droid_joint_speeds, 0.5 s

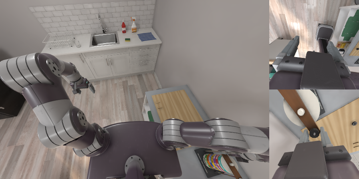R joints 103 50 18 82 0 30 88, -44 -627 245, 0 -1 -100, 20 98 -1, 39. L joints 23 8 27 100 0 45 -23, 388 329 432, 0 0 -100, 0 -100 0, 94. Torso joints 953. Base. Camera 11 -6 997, 55 -3 -83, -6 -100 0

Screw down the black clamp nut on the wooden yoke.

[0.01, -0.01, 0.02, -0.02, 0.02, 0.01, -2.06, 0.58, 0.00, 0.00, 0.00, 0.00, 0.00, 0.00, 0.00, 0.00, 0.000, 0.000, 0.000, 0.000]
